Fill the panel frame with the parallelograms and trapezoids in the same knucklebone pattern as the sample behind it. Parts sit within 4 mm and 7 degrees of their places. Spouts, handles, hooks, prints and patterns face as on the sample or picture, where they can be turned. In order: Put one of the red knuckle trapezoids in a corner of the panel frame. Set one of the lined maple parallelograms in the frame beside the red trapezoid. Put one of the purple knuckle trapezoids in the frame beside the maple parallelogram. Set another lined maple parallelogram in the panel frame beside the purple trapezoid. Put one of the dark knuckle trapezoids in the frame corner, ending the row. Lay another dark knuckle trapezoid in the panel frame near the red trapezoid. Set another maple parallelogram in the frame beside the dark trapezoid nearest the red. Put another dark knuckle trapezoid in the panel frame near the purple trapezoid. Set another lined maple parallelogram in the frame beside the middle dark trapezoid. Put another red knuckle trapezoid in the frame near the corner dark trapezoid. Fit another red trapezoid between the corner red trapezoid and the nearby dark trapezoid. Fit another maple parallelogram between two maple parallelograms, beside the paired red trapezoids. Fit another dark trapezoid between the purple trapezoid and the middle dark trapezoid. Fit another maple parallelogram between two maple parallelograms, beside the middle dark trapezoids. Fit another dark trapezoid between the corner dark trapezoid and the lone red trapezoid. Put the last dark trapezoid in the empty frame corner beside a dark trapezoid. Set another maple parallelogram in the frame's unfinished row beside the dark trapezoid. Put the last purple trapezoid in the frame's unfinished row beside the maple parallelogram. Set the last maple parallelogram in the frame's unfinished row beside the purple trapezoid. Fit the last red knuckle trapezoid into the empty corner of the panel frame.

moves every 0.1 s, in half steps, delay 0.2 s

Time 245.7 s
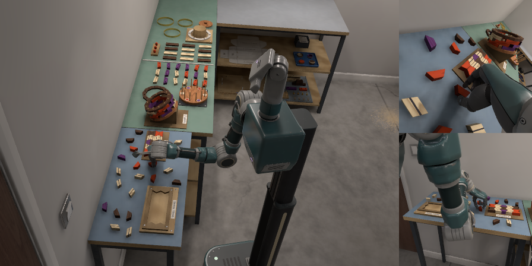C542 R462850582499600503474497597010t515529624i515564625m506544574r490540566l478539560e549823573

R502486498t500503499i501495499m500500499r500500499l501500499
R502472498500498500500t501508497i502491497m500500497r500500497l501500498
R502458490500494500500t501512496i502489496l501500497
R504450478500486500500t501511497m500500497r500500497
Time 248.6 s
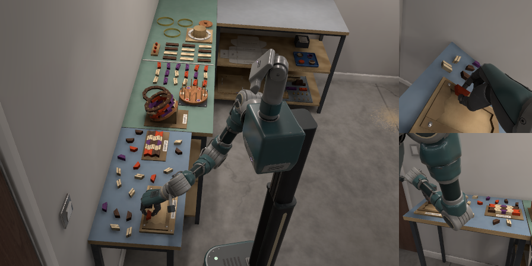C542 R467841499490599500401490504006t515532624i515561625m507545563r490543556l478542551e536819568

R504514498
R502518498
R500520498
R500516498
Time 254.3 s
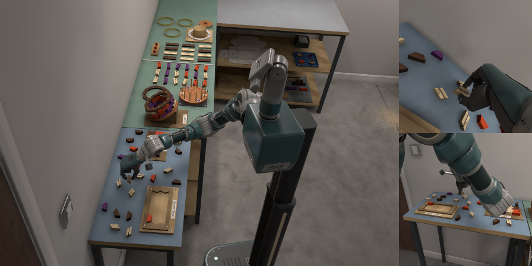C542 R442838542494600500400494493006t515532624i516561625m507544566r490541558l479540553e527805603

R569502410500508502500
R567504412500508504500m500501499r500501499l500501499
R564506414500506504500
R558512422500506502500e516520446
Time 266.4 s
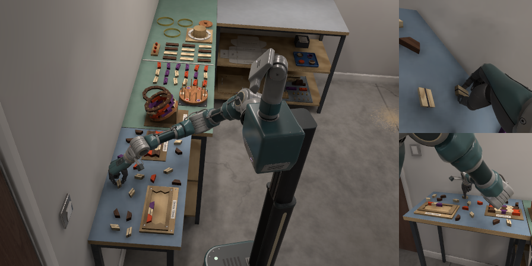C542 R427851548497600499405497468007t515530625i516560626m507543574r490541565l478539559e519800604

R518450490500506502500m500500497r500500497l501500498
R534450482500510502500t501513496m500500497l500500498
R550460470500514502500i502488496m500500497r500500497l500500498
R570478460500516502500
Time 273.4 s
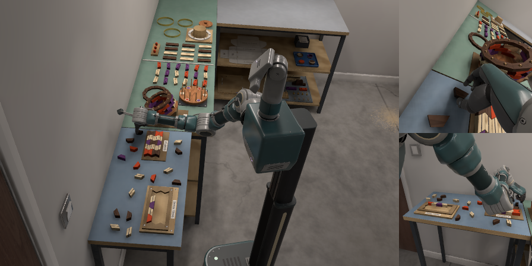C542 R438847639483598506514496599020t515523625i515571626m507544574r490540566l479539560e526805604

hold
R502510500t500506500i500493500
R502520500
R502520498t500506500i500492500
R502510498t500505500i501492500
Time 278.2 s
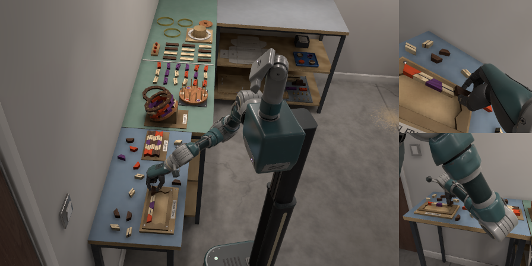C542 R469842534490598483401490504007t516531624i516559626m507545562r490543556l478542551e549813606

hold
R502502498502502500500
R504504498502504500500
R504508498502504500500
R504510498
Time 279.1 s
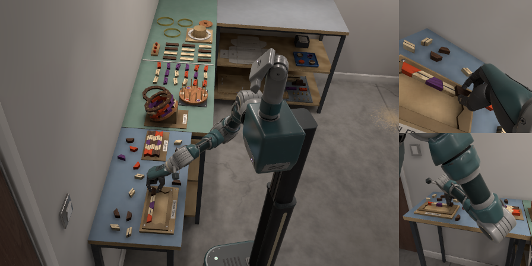C542 R469844533489598484401490506007t516531624i516559626m507545562r490543556l478542551e549814604

R500512500
R500508500t503512497
hold
R502500500
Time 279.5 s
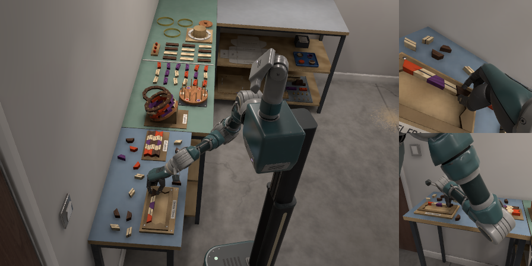C542 R469846533489598484401490506007t516531624i516559626m507545562r490543556l478542551e550814604

hold
hold
R500502500502494502500t500506498i500494498
R498502500502490502500t500501500i499500500
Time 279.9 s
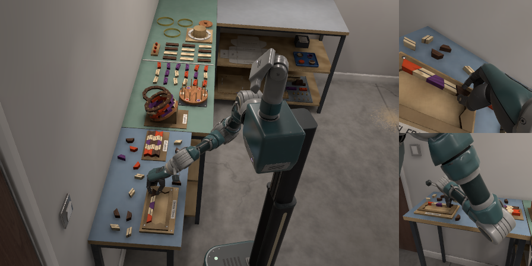C542 R469847533489598484401490506007t517531624i516559626m507545562r490543556l478542551e550814604

R500502500502490500500t500499500i500501500
Rt500499500i500502500
R502494498t500498500i500502500
R502484498500498502500t500497500i500503500
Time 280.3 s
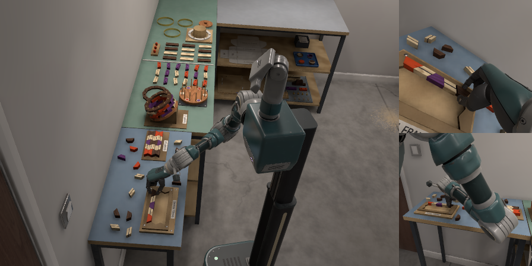C542 R469847533490598485401490501009t517529625i516561626m507545562r490543556l478542551e550813606

R506472502502488500500t500492500i500509500m500499504r500498504l500499503
R512466508504474500500t499494500
R520464516504462498500t499498500m499499508r500498507l501498506e476448570
R528470522504452498500m499499507r500500504l500499503
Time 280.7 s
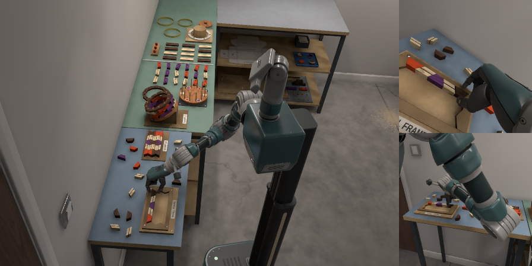C542 R469845533490598485401490498014t516525625i516565626m507545563r490543556l478542551e549812607

R536480526506444498500i499500499m500500506r500500504l500500503
R540490528508438500500m500500502r500500502l500500502
R542498530508436500500m500500502r500500502
R542500530506436500500m500500502r500500502
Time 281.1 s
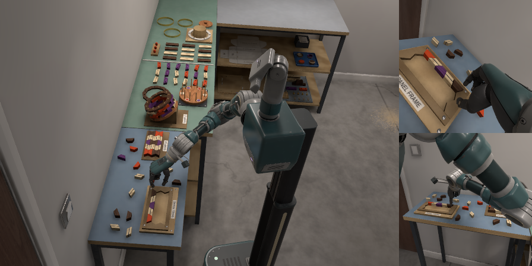C542 R475839539497599487408492462019t516523625i515571626m506543572r490541563l478540557e545800622

R542506530506436500500l501500501
R542512530506436502500r500499501
R542520530506436504500r500499501
R542524530506438504500l500499501
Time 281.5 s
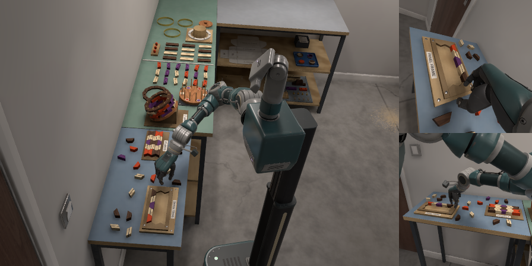C542 R482839545501600491430494429019t516523625i515571625m506543574r490541565l478540558e541781636

R538526526506440504500
R534522522504444504500
R526518514504454502500
R520512510502466502500
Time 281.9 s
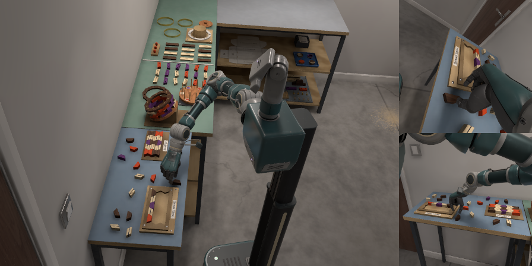C542 R491844552500600495470496405019t516523625i515571625m507543574r490540566l478539560e538770641

R510506504502480502500
R506502500
hold
hold
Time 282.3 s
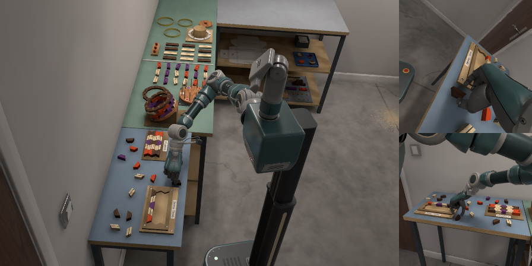C542 R494847554500600497491497400019t516523625i515571625m507543574r490540566l478539560e538769641

hold
R504512500t499506500i500496500
R506524502498502500500
R508524502i500496500
R504514500t500505500i500495500
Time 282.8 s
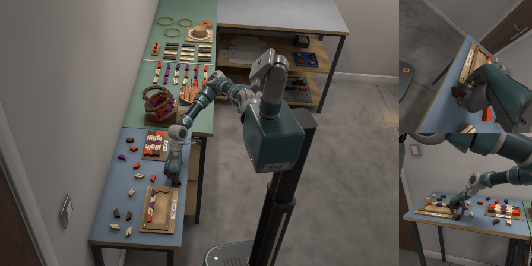C542 R494848554500600497491497400015t515526625i515569625m507543574r490540566l478539560e537769641

Rt500505500
Rt500505500i500495500
Rt500505500i500495500
R502498498t500503499i500497499
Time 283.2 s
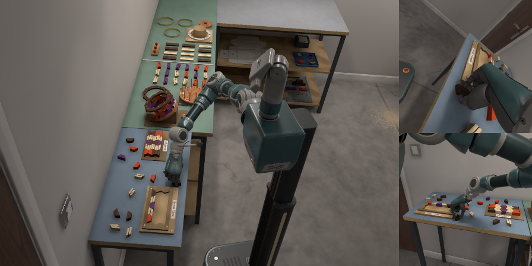C542 R494851554500600496490496401007t515532625i515564625m507543574r490540566l478539560e538771641

R502486498t501507498i501493498m500500498r500500498l501501498
R502474496500502500500t501512496i502489496m500500497r500500497
R502458490500508500500l501500497
R500452482500518500500t501513496i502488497m500500497r500500497l500500497
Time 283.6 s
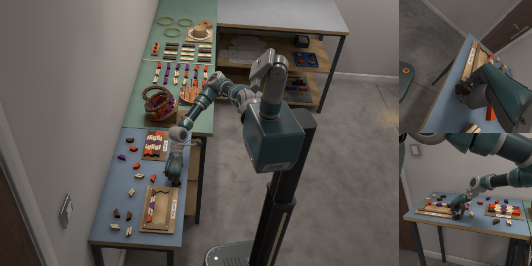C542 R494849554500600496490496401006t515533625i515563625m507544573r490540565l479539559e538770641

R492452464502534500500m500500497r500500497
R486460444500546500500t501512496m500500497r500500497l500500498
R480474422500558500500m500500497r500500497l501501498
R477490410500564500500
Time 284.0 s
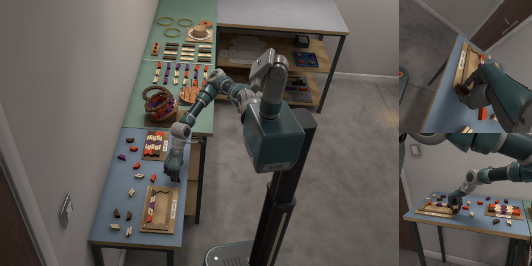C542 R493841550499600497474497404005t515534624i516563626m507544569r490540561l479540555e538767642

R473498402500568500500m500500497r500501497l500501498
R473500402500570502500
R473500404500570502500m500500497l500500498
R473502404500568502500
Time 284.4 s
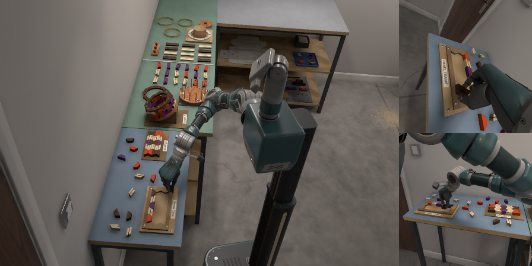C542 R488838532499600497436497424005t515534624i516563626m507544566r490540558l479541553e536787631

R475506404500568500500m500501498r499501499l500501499
R477508406502568500500
R478512414502564500500
R482516424502558500500i502488496r500501499
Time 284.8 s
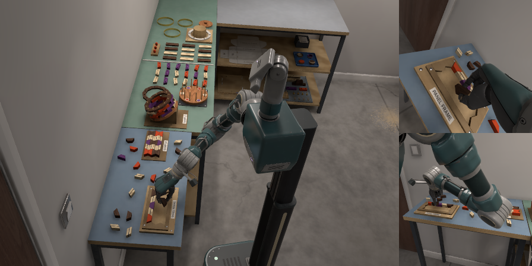C542 R482839513497600498408497462005t515534624i516563626m507544563r490541557l478541551e536810603

R488516444502548500500
R494512462502534502500
R498506482500518502500
hold
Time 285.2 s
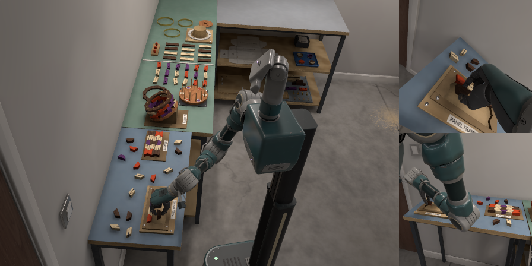C542 R478841500497600500400497498005t515534624i516562625m507545563r490542556l478542551e536819575

hold
hold
hold
hold
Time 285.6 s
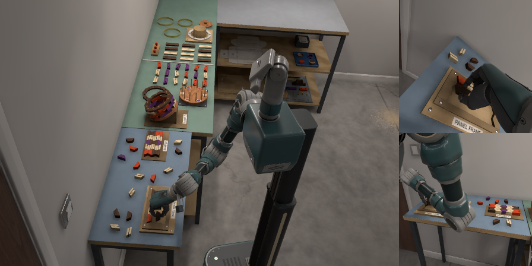C542 R477842499496600500400496503005t515534624i516562625m507545563r490542556l478542551e537819571

hold
R502502498
hold
Rt502512496r500501499
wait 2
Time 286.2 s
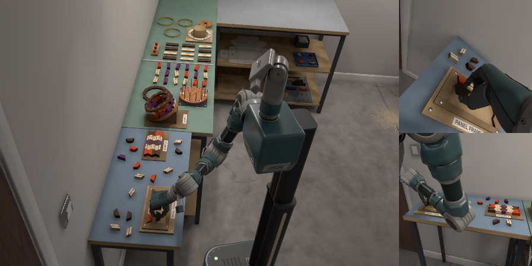C542 R477842498496600500400496503005t515534624i516562625m507545563r490542556l478542551e537819571

R506500500500504502500
R508502500500506504500
R508510500
R504518498500502502500
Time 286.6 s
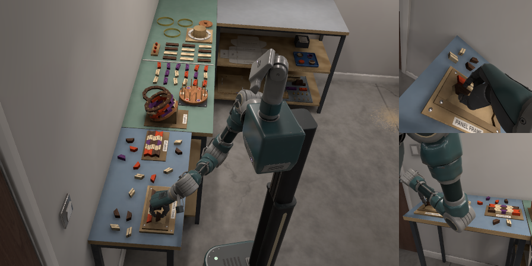C542 R478842499496600500400496505005t515534624i516562625m507545563r490543556l478542551e537820571

R502520498
R502518498
R502512498
R502506498
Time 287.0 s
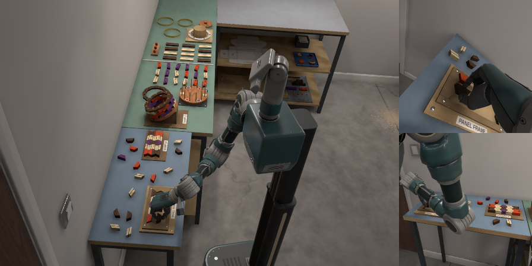C542 R478845498495600500400495506005t515534624i516562625m507545563r490543556l478542551e539820571

hold
hold
R502504498504500500500t501506498i500494498
R500506498506500498500t500501500i500499500
R500506498t500499500i500501500
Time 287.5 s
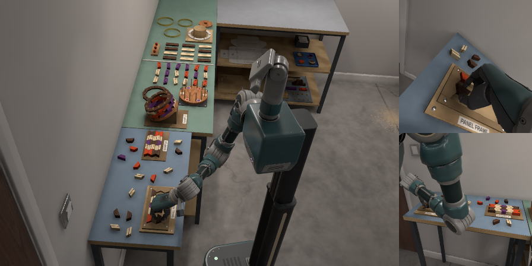C542 R478847498495600500400495506005t515534624i516562625m507545563r490543556l478542551e539820571

R502500498t500498500i500502500
R502494498t500498500i500502500
R502486500500498500500t500497500i500503500e488496506
R496474510500486500500t500493500i500506500m500499504r500499504l500499501
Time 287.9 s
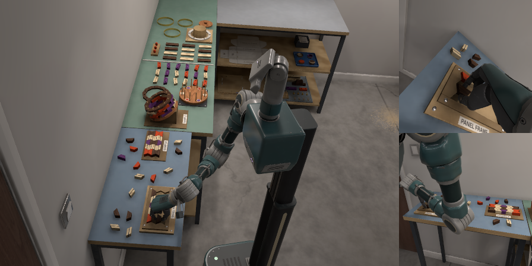C542 R478848498496600502400495506008t515532624i516564626m507545563r490543556l478542551e539820570

R490466524500474500500t500493500i500505500m500498507l501498505
R480462550500462500500m500498507r500498507l500499504
R470466570500454500500m499500506l500499503
R459478590500446500500m499501504r500500503l500500502
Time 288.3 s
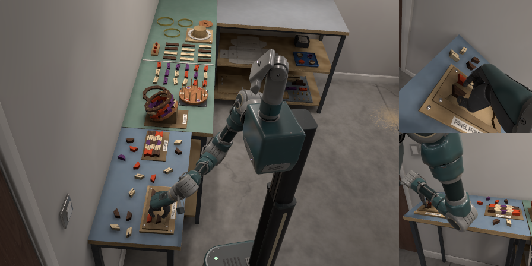C542 R477843500495600502400496497016t515526624i516570626m507544567r490542559l478541553e536819574

R455490598498440498500m500500502r500500502
R455496602498436498500m500500502r500500502l500500502e477416646
R455498600500436498500e477404634
R455508600500438498500r500500502l500500502
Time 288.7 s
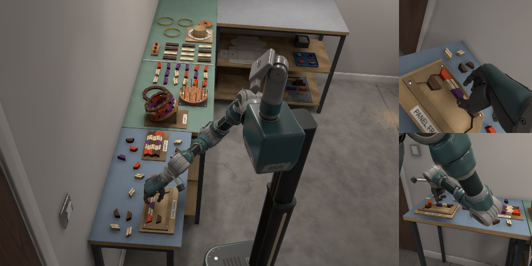C542 R469839517496600500407496462019t515524624i516571626m506543573r490541563l478540556e532811598

R455518598498438498500
R457524598498438498500l501500501
R457526596498440500500
R459524588500444500500r500499500l501499501
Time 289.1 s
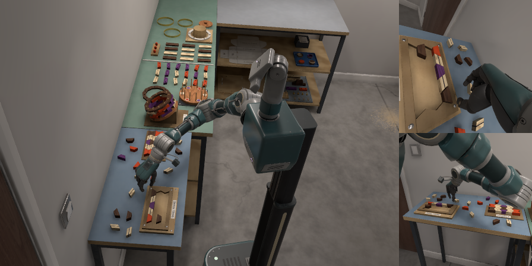C542 R460841537498600499432497426019t515523624i516571626m506543574r490541566l478540559e527792621

R466522576500446500500
R478516556500454498500
R488510536498464498500
R494504516500478500500
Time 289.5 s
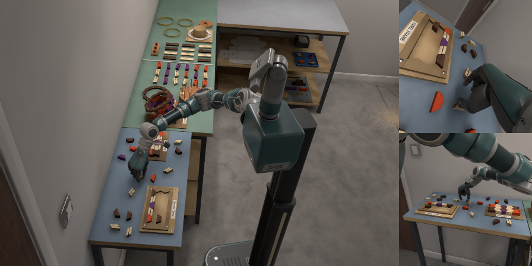C542 R452846555499600497466497406019t515523624i516571626m506543574r490540566l479539560e523783626

hold
hold
hold
hold
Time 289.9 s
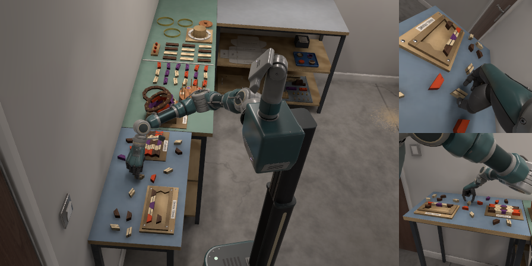C542 R449848560500600497483497402019t515523624i516571626m506543574r490540566l479539560e521783624

R502510500t500502500i499497500
R502518502t500505500i499494500
R504518500e500502498
R502510498t500505500i500493500
R502504498t500504500i501493500
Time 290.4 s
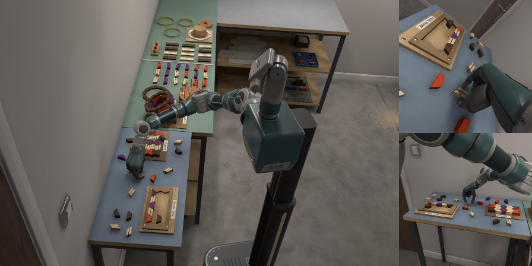C542 R449850561500600497482497402016t515525624i515569626m506543574r490540566l479539560e521784623

Rt500504500i501493500
Rt500504500i501493500
R504496500t500503499i501495498
R504486500t500507498i501492497m500500498r500501498l500501498
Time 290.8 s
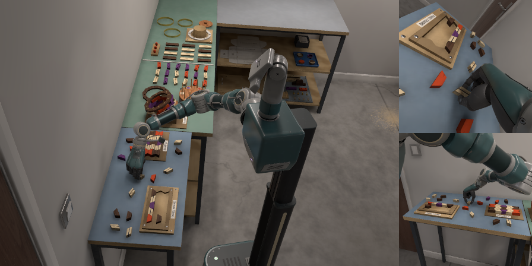C542 R449851560500600497482497402008t515530625i516561626m506543574r490540566l479539560e521784623

R502474498498502500500t501512496i502488495m500500497r500500497l500500497
R504458490498508502500i501490496r500500497l501500497
R510450482500518500500t502513496i502489496m500500497r500500497l501500497
R520450466502532500500m500500497r500500497
